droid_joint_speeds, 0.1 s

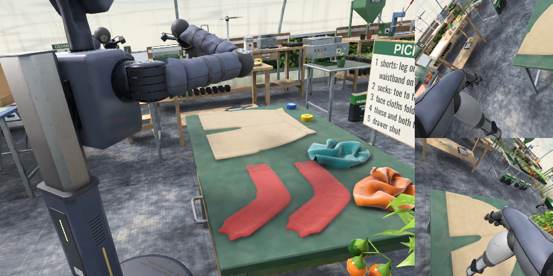R joints 88 27 -65 107 -122 103 -112, 542 -68 1118, 0 0 -100, 100 0 0, 96, tips 15 -12 123, 21 106 124, 4 106 125, -13 107 122, -28 104 102. L joints 67 63 -36 114 67 -97 38, 517 324 1121, 0 0 -100, -100 0 0, 96, tips 15 12 123, 21 -106 124, 4 -106 125, -12 -107 122, -28 -104 102. Torso joints 688. Base. Camera -493 -754 1317, 78 50 -38, 51 -86 -9

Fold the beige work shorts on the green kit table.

[0.00, -0.01, 0.00, 0.00, 0.00, 0.01, 0.01, 0.00, 0.000, 0.000, 0.000, 0.000, 0.000, 0.000, 0.000, 0.000, 0.000, 0.000, 0.000, 0.000, 0.000, 0.000, 0.000, -0.01, 0.01, 0.01, 0.00, 0.01, 0.01, 0.00, 0.00, 0.000, 0.000, 0.000, 0.000, 0.000, 0.000, 0.000, 0.000, 0.000, 0.000, 0.000, 0.000, 0.000, 0.000, 0.000, 0.000, 0.296, 0.002, 0.13]
